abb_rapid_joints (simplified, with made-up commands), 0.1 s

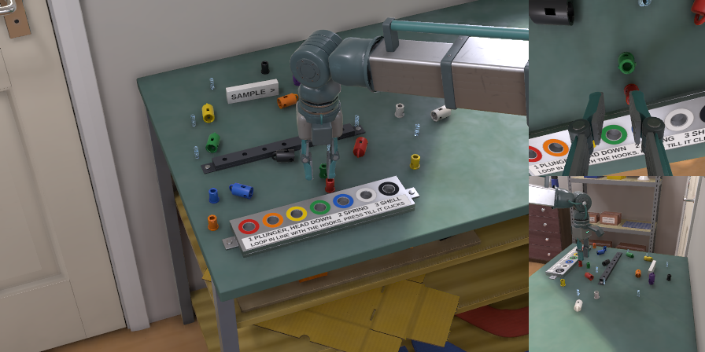R joints 37 79 98 98 0 -79 56, 567 -383 48, 0 0 -100, -100 5 0, 25. Torso joints 695. Base. Camera 742 738 1059, -5 -74 -67, -99 11 -5
MoveAbsJ [36.5,78.6,98.3,98.3,0.0,-78.7,56.4], v10, fine, tool0;
g_MoveTo 24.9;
Set_torso [695.0];
Set_base [0.0,0.0,0.0];

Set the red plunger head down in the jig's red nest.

MoveAbsJ [36.7,78.5,94.0,94.0,0.0,-78.5,53.7], v200, fine, tool0;
Set_base [-0.2,-0.1,0.0];
